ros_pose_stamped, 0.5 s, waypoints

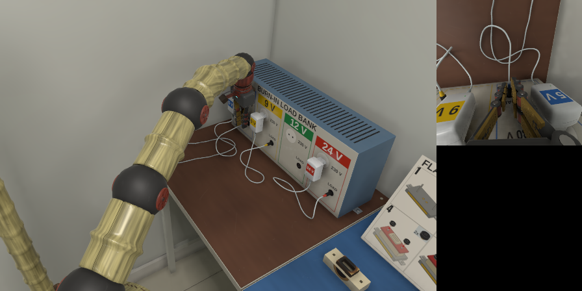R 829 388 89, 19 11 -98, 16 98 14, 9. Base. Camera -22 -417 883, 53 59 -62, 75 -66 1
pose: {position: {x: 0.8286, y: 0.3877, z: 0.0895}, orientation: {x: 0.088, y: 0.990, z: 0.063, w: 0.090}}
gripper: {position: 0.0095}
base: {forward: 0.0000, left: 0.0000, turn_left: 0.000}

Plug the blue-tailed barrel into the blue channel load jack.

pose: {position: {x: 0.8292, y: 0.3875, z: 0.0893}, orientation: {x: 0.088, y: 0.990, z: 0.063, w: 0.090}}
gripper: {position: 0.0236}
base: {forward: -0.0002, left: -0.0007, turn_left: 0.000}
